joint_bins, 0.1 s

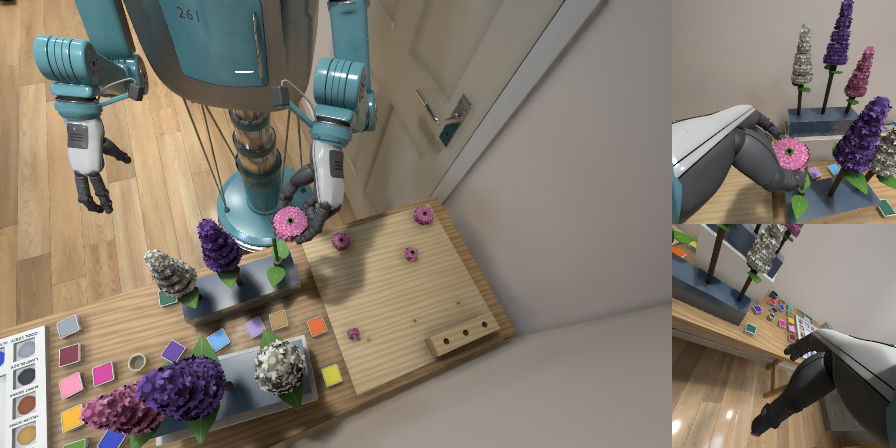R joints 13 3 -16 131 -5 -104 15, 416 -162 172, 0 0 -100, 100 0 0, 96, tips 15 -12 123, 21 106 124, 4 106 125. L joints 26 14 -4 126 15 -94 63, 515 207 282, 36 -53 -77, -82 -57 0, 33, tips 15 -14 124, 15 -79 125, 6 -44 63. Torso joints 407. Base. Camera 751 249 761, -45 6 -89, -7 99 10

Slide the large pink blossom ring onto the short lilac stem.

128 128 128 128 128 128 128 255 128 128 128 128 128 128 128 128 128 130 129 121 124 126 132 133 47 128 128 128 128 128 128 128 128 128 128 128 128 128
